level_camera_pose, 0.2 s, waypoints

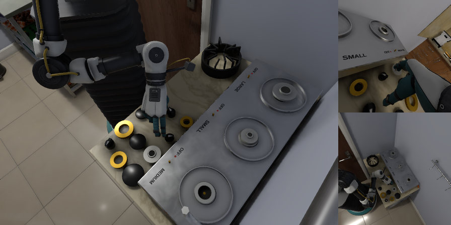R -76 594 344, 0 100 -2, -13 -2 -99, 92, tips 15 -7 124, 24 100 126, 7 100 125, -10 40 66, -22 39 60. Base. Camera 683, -8 84 53, 100 9 0
R481649336500600498487498401092t500500500i500500500m500500500r500500500l500500500 B500500500

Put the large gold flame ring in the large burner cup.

R465654338500600499475499403092i500499500
